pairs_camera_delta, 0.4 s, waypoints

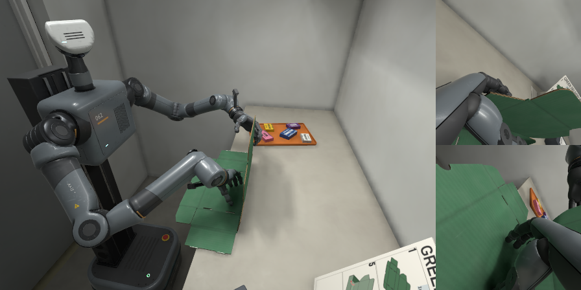R 53 184 861, 38 79 48, 17 -57 80, 79, tips 14 -2 124, 28 94 125, 6 94 125, -17 95 121. L 119 -44 893, -18 65 -74, -93 -35 -9, 72, tips 17 -2 123, 28 -91 125, 6 -91 125, -17 -93 121. Base. Camera 1483, -3 -85 -53

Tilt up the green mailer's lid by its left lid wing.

R: position x=+1 y=+16 z=+8 rotation rx=+0.1 ry=-0.6 rz=+0.7 grip=-16 thumb thumb_x=+3 thumb_y=+9 thumb_z=+1 index index_x=+0 index_y=-3 index_z=+0 middle middle_x=+0 middle_y=-1 middle_z=+0 ring ring_x=+0 ring_y=+0 ring_z=+0 | L: position x=-58 y=+1 z=+12 rotation rx=+2.8 ry=+7.4 rz=-8.3 grip=-1 thumb thumb_x=+0 thumb_y=+0 thumb_z=+0 index index_x=+0 index_y=+0 index_z=+0 middle middle_x=+0 middle_y=+1 middle_z=+0 ring ring_x=+0 ring_y=+5 ring_z=+0 | base forward=+0 left=+0 turn_left=+0.0
